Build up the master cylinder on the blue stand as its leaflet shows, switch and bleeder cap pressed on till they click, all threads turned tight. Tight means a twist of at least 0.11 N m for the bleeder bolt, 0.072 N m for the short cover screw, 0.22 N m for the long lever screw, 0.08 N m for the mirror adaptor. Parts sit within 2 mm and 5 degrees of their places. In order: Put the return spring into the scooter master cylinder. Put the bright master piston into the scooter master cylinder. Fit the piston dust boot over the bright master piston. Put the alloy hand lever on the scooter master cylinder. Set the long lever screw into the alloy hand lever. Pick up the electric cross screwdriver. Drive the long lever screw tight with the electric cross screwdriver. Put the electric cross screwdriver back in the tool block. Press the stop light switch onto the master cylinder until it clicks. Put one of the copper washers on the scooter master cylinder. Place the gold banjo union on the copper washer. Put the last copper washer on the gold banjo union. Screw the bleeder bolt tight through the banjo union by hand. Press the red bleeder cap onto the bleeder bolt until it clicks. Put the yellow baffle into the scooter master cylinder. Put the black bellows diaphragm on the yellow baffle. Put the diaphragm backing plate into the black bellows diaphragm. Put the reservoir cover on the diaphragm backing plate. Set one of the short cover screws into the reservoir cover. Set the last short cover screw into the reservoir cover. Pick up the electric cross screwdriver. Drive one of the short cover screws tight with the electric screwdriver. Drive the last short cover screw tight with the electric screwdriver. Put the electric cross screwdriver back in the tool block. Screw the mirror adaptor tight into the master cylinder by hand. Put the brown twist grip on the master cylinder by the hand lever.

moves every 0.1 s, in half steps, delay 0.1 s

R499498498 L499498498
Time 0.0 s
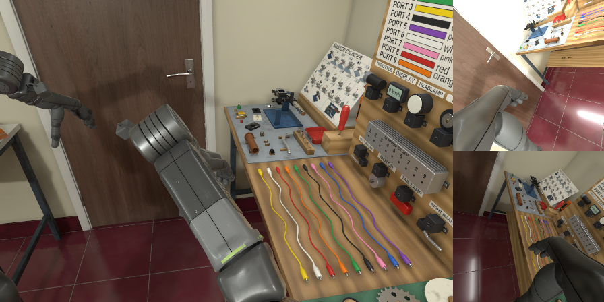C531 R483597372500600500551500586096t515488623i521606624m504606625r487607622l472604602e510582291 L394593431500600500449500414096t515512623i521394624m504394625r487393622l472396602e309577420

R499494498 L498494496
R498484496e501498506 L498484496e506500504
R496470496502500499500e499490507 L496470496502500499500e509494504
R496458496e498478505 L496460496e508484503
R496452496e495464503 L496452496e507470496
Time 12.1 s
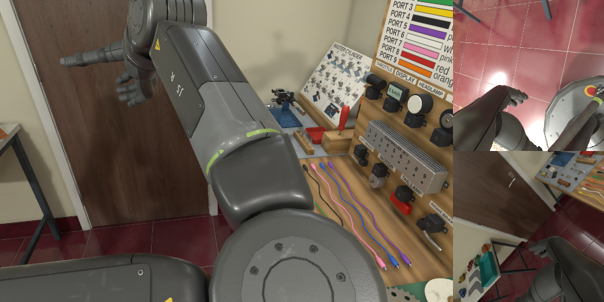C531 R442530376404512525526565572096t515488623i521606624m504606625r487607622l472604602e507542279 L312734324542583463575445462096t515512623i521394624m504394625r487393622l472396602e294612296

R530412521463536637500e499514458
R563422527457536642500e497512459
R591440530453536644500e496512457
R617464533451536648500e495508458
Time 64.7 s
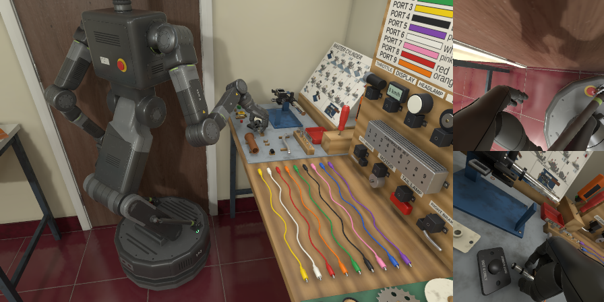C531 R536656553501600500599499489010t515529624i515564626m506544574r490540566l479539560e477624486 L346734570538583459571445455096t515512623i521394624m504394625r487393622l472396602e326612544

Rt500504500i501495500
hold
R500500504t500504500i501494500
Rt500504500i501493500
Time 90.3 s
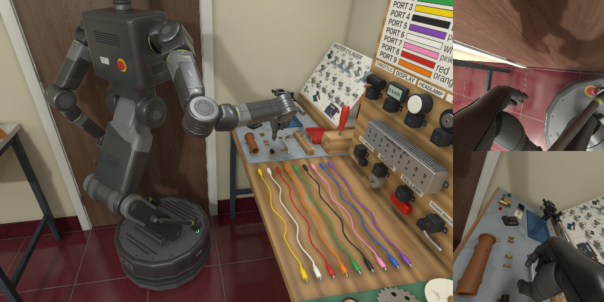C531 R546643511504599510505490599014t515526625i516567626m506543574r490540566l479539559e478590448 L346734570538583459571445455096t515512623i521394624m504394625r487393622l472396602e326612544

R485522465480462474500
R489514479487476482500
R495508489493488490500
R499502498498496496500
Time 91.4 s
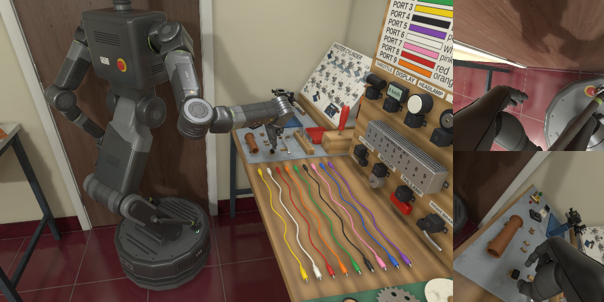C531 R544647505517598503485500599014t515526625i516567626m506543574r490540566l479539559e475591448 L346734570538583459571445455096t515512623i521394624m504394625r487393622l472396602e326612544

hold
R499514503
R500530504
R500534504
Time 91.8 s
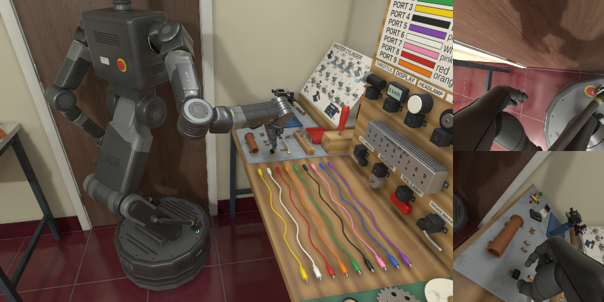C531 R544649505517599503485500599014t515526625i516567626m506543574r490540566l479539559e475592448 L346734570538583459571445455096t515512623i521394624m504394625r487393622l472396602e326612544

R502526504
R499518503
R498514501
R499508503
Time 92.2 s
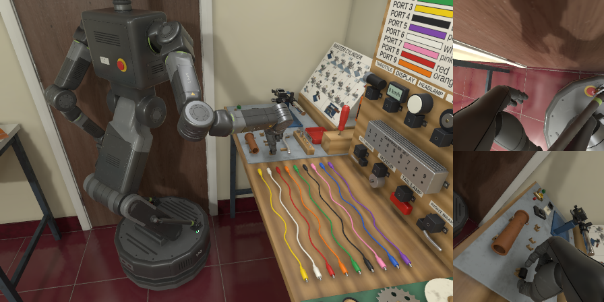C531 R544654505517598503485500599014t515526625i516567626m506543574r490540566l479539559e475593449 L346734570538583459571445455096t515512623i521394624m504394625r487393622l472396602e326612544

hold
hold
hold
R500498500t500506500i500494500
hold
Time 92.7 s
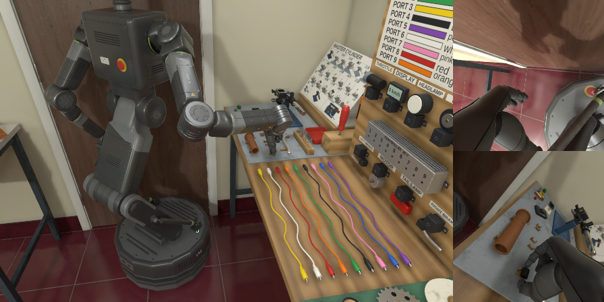C531 R544655505517598503485500599012t516527625i516566626m506543574r490540566l479539559e475594450 L346734570538583459571445455096t515512623i521394624m504394625r487393622l472396602e326612544

R500498500t499506500i500493500
Rt499506500i500493500
Rt500506500i501494500
Rt500504500i501494500
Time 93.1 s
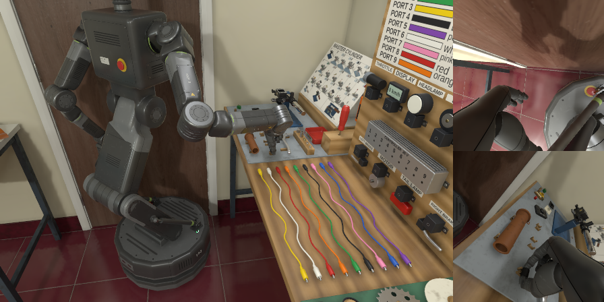C531 R544655505517598503485500599002t515534625i516558626m506544574r490540566l479539559e475594450 L346734570538583459571445455096t515512623i521394624m504394625r487393622l472396602e326612544

Rt501505498i501494498m501500499
Rt501509497i501491496m501500497r500500497l500500498
Rl501500497
Rm500500497r500500497
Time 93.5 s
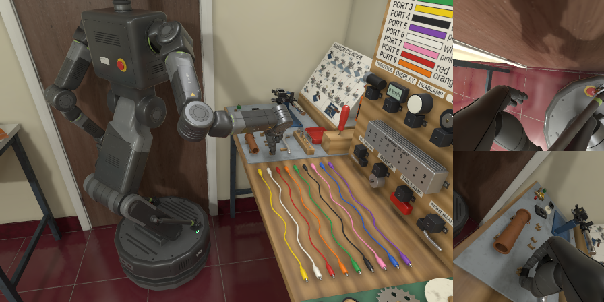C531 R544655505517598503485500599001t515534625i516557626m507544572r490540564l479539558e475594450 L346734570538583459571445455096t515512623i521394624m504394625r487393622l472396602e326612544

R499496503t501508497m500500497r500500497l501501497
R500484504
R502474508m500500497r500500497l500500498
R508472530m500500497l500500498
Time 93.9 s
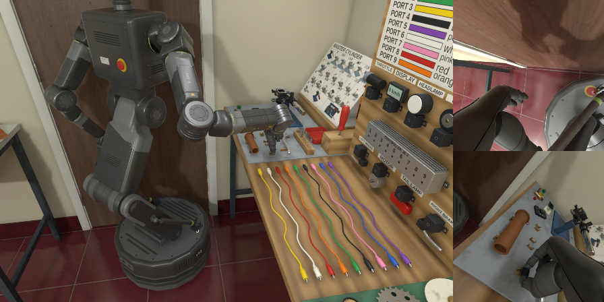C531 R544653505517598503485500599001t515535624i516557626m507544569r490540561l479540555e475593449 L346734570538583459571445455096t515512623i521394624m504394625r487393622l472396602e326612544

R515480553
R521492568503500501500m500500497r499501498l500501499
R521506564
R513522545
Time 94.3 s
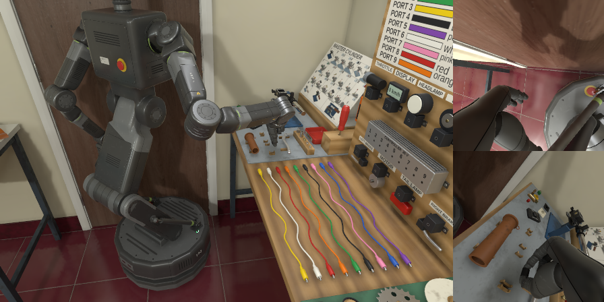C531 R548651516517599504485499599001t515534624i516557626m507544565r490540558l479540553e482594452 L346734570538583459571445455096t515512623i521394624m504394625r487393622l472396602e326612544

R506530526m500501499r500502499l500501499
R501528511
R499518503
R499508503
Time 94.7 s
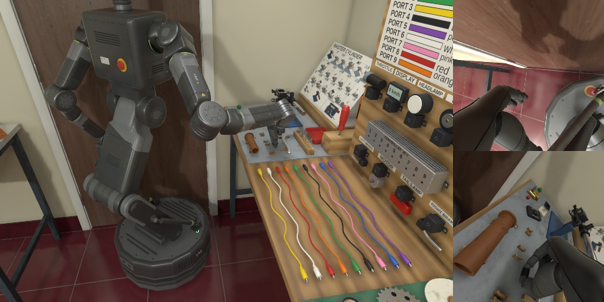C531 R549656519517599504485498599002t515534624i516557626m507545564r490542557l478541552e484596455 L346734570538583459571445455096t515512623i521394624m504394625r487393622l472396602e326612544

hold
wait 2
Rt500504499i500496499
Rt500501500i500500501
Rt500499500i500501500
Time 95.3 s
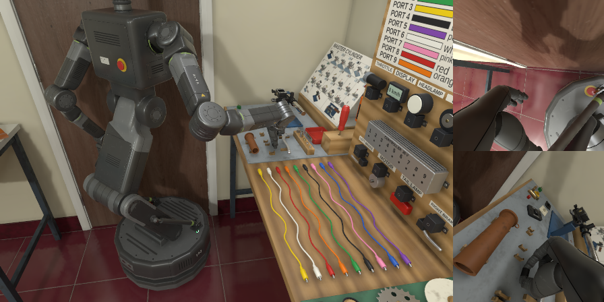C531 R549656519517599504485498599002t515534624i516557626m507545564r490542557l478541552e484596455 L346734570538583459571445455096t515512623i521394624m504394625r487393622l472396602e326612544

Rt500498500i500502500
Rt500498499i500503499
Rt500497500i499503500
Rt500493500i499509500m500500502r500499502l500499502
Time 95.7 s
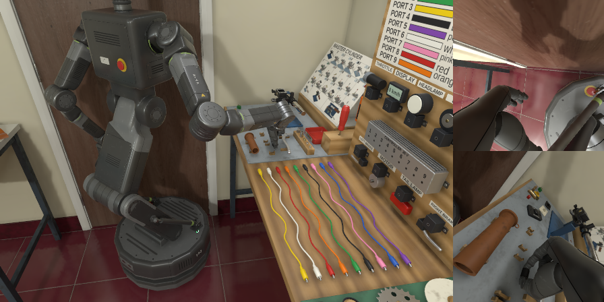C531 R549656519517599504485498599005t515532624i516559625m507545564r490542557l478541552e484596455 L346734570538583459571445455096t515512623i521394624m504394625r487393622l472396602e326612544

R499500503i499509500m500497504r500499504l500500503
Rt500494500i499509499m500498505l500500504
Ri500502500m500500503l500500503
R501496502t501496500i500499500m500500502r500500502
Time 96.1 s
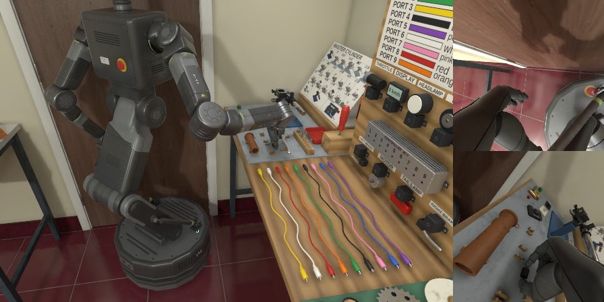C531 R548656519517598504485498599014t514527624i515568625m507543569r490541561l478541556e484596455 L346734570538583459571445455096t515512623i521394624m504394625r487393622l472396602e326612544

R501490502t501497501m500500502r500500502l500500502
R501482502i500498500r500500502
R499474503t500503500m499500502r500500502l500500501
R499472503t500504500m499500502r500500502
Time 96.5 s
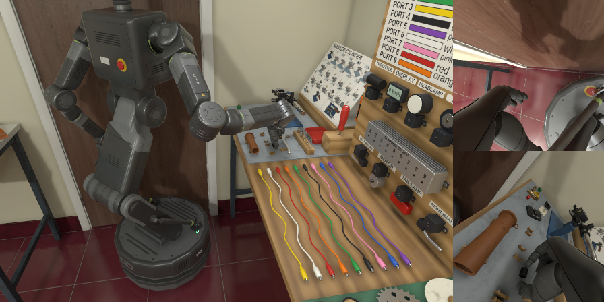C531 R549654519517598504485498599017t515523625i515567625m507543571r490541563l478541558e484595454 L346734570538583459571445455096t515512623i521394624m504394625r487393622l472396602e326612544

R499474503t500504500m500500502l501499501e502486490
R499480503m500500502r500499501
Rm500501502r500499501
Rl500499501
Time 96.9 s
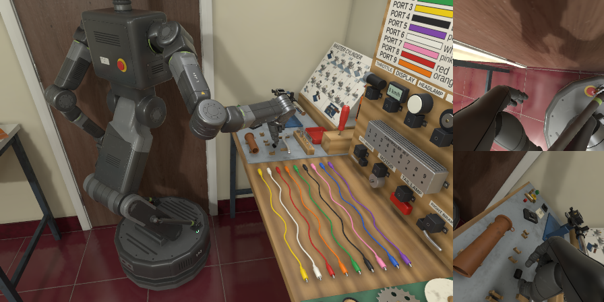C531 R549650519517598504485498599012t515527625i515567625m506543573r490541565l478540559e484594453 L346734570538583459571445455096t515512623i521394624m504394625r487393622l472396602e326612544

hold
hold
R498498501500476482500
R495498498500448464500
R494498496497422459500
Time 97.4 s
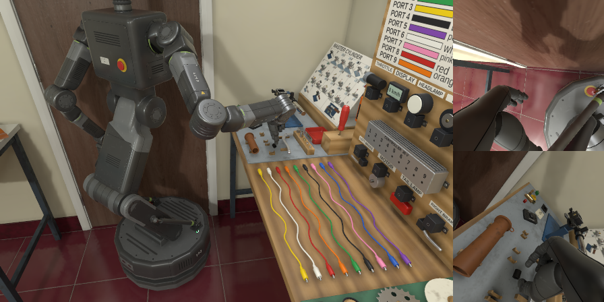C531 R549650519523597506476500597012t515528625i515566625m506543574r490540566l478539560e483594452 L346734570538583459571445455096t515512623i521394624m504394625r487393622l472396602e326612544

R496496496492406466500
R501494497486394476500
R504496496481390485500
R507496496482392496500e599440529
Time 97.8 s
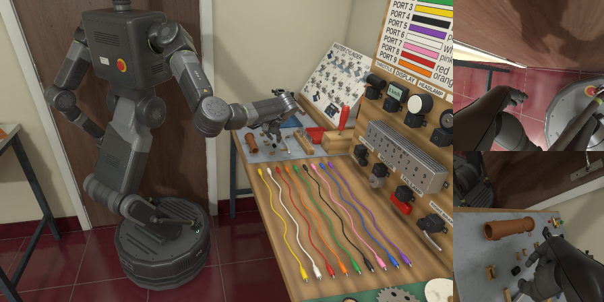C531 R548649518535591521424515563012t515528625i515566625m506543574r490540566l478539560e493588454 L346734570538583459571445455096t515512623i521394624m504394625r487393622l472396602e326612544

R505494497486396507500e603436540
R506492499491410518500
R506494499496426522500
R508494498499448525500
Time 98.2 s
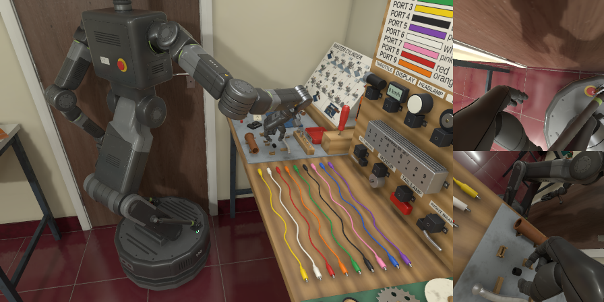C531 R549649518512595530401512502012t515528625i515566625m506543574r490540566l478539560e512577464 L346734570538583459571445455096t515512623i521394624m504394625r487393622l472396602e326612544

R506496499500468522500
R503496501498484514500
hold
R499500503
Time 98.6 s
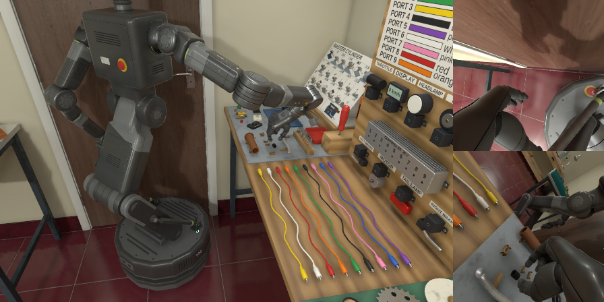C531 R549648517494595531402500481012t515528625i515566625m506543574r490540566l478539560e517578470 L346734570538583459571445455096t515512623i521394624m504394625r487393622l472396602e326612544

hold
hold
hold
R500514504500502500500
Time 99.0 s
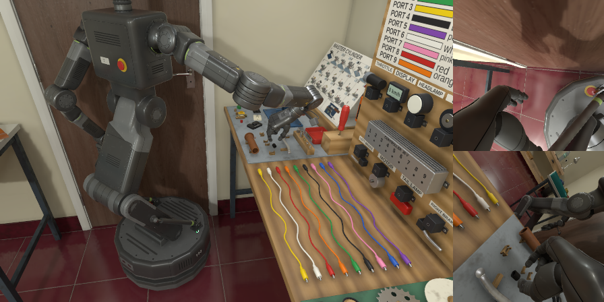C531 R549648517494595530402500481012t515528625i515566625m506543574r490540566l478539560e517578471 L346734570538583459571445455096t515512623i521394624m504394625r487393622l472396602e326612544

R501528506
R498534505500502500500
R500526504500502500500
R499520503
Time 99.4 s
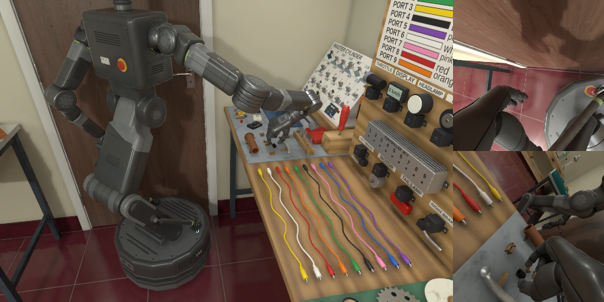C531 R549654518495595531402500483012t515528625i515566625m506543574r490540566l478539560e517582472 L346734570538583459571445455096t515512623i521394624m504394625r487393622l472396602e326612544

R501516502
hold
hold
hold
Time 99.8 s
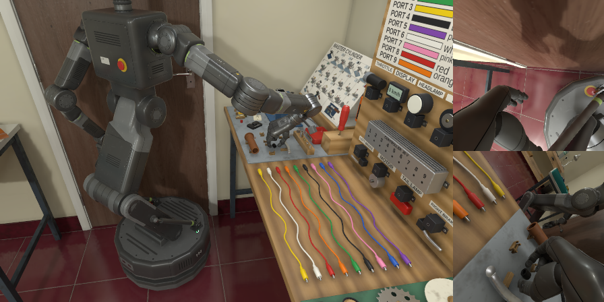C531 R549656518495595531401500483012t515528625i515566625m506543574r490540566l478539560e516584473 L346734570538583459571445455096t515512623i521394624m504394625r487393622l472396602e326612544

Rt500503500i500498500
Rt500505500i500495500
R499498503t500505500
Rt500505500i501495500
Rt500505500i501495500
Rt500505500i501495500
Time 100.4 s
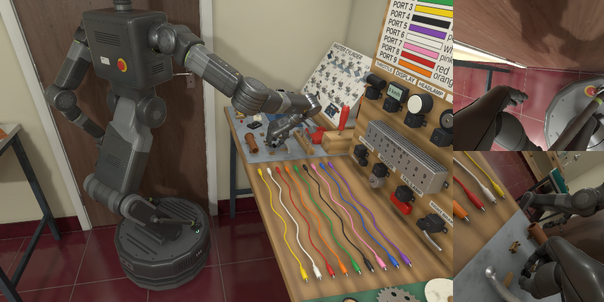C531 R549656518495595531401500483004t515533625i516561626m506543574r490540566l478539560e516583473 L346734570538583459571445455096t515512623i521394624m504394625r487393622l472396602e326612544

R499500503t500503499i500497499
R499500503t500506498i500494498m500500497r500500498l501500497
Rr500500497
Rt501509498i501492498m500500497r500500497
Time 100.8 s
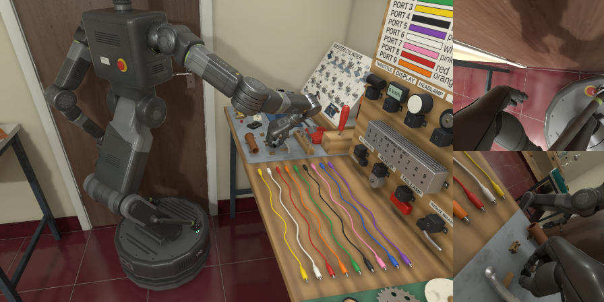C531 R549656518495595531401500483003t515534625i515560626m506544573r490540565l479539558e516583473 L346734570538583459571445455096t515512623i521394624m504394625r487393622l472396602e326612544

Rt501508498m500500497r500500497l500500498
hold
Ri501493498m500500497r500501498l500501498
hold
Rm500500497r500501498l500501498
hold
Rt501506499i501495499m500499500r500499500l501499500
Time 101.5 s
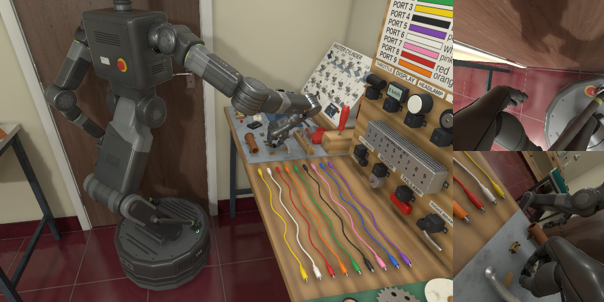C531 R549656518495595531401500483003t515534625i516560626m506543567r490540560l479540554e516583473 L346734570538583459571445455096t515512623i521394624m504394625r487393622l472396602e326612544

Rm499499500r500499499l501499500
hold
Rm499499500r500499499l501499500
hold
Rt500505498m500499499r500499499
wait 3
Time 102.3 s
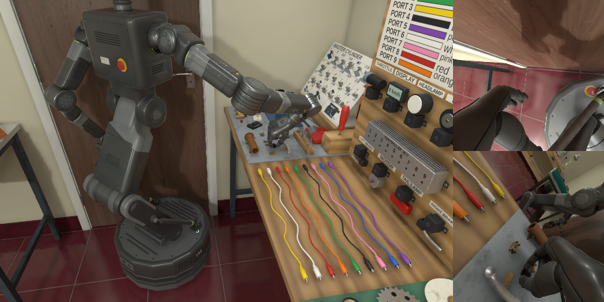C531 R549656518495595531401500483002t515534625i516560626m506542566r491539558l479539554e516583473 L346734570538583459571445455096t515512623i521394624m504394625r487393622l472396602e326612544

hold
R500486504501500497500
R499474507501500493500
R501464515502500477500e485468461
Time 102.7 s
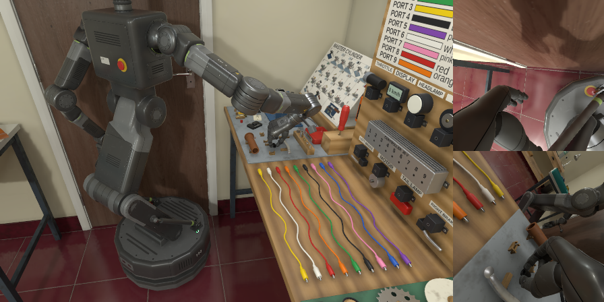C531 R549654518496595531401502483002t515534625i516560626m506542566r491539558l479539554e516581471 L346734570538583459571445455096t515512623i521394624m504394625r487393622l472396602e326612544

R499466525504502460500e468472445
R500464536507502438500e446486433
R501460547511504423500
R504458552512504416500
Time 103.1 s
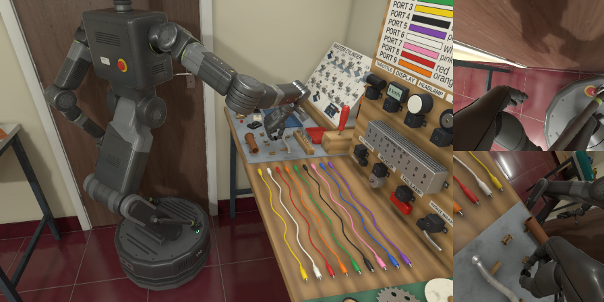C531 R550647524531588535409538485002t515534625i516560626m506542566r491539558l479539554e508579460 L346734570538583460571445455096t515512623i521394624m504394625r487393622l472396602e326612544

R507458555513506413500
R510460560510506412500
R512462565510506412500e448546490
R513462572510504417500e458564510
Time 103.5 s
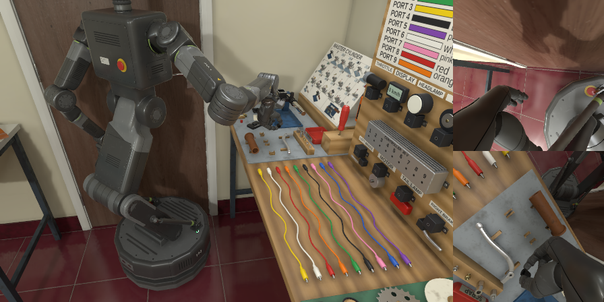C531 R554638535575553539445583493002t515534625i516560626m506542566r491539558l479539554e497584455 L346734570538583459571445455096t515512623i521394624m504394625r487393622l472396602e326612544

R516462577512506420500e461582529
R520462584510506426500e471594550
R524460593509506433500e480598572
R526464601505506448500e498592590
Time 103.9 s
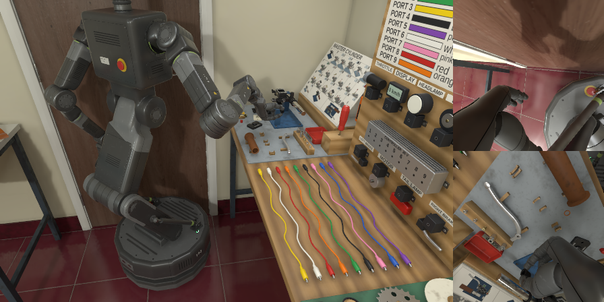C531 R558629550592507538492600501002t515534625i516560626m506542566r491539558l479539554e492602464 L346734570538583459571445455096t515512623i521394624m504394625r487393622l472396602e326612544

R529468606503506465500e518574603
R531482603500504487500e532554605
R529494595498502505500e538534598
R525516577497500517500
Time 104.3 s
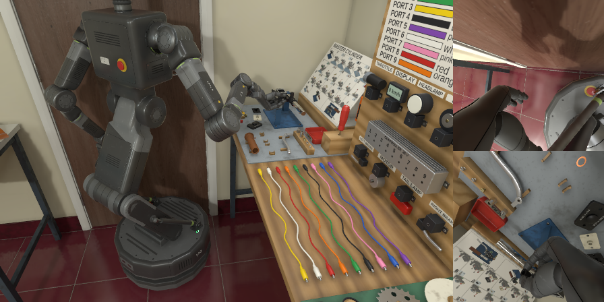C531 R564624570594494534505600503002t515534625i516560626m506542566r491539558l479539554e496614484 L346734570538583459571445455096t515512623i521394624m504394625r487393622l472396602e326612544

R521532559496500522500
R514544538496498520500
R510540520497498513500
R504538509
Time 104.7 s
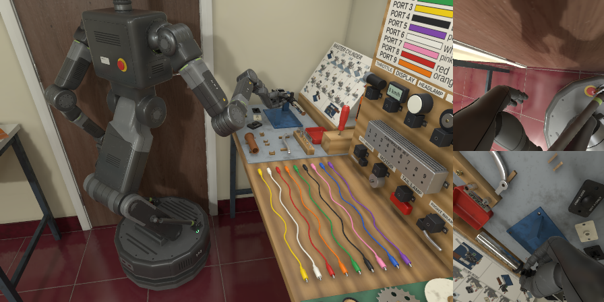C531 R567632578594506535494600501002t515534625i516560626m506542566r491539558l479539554e500615493 L346734570538583459571445455096t515512623i521394624m504394625r487393622l472396602e326612544

R504532504
R502522504
R501512502
hold
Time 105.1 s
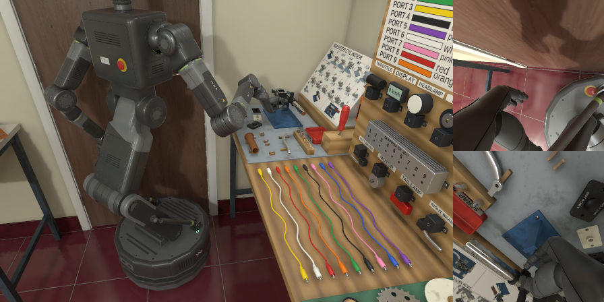C531 R568636578593506535493600501002t515534625i516560626m506542566r491539558l479539554e499616494 L346734570538583459571445455096t515512623i521394624m504394625r487393622l472396602e326612544

hold
hold
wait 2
R500498509501492502500
R498498514504486503500
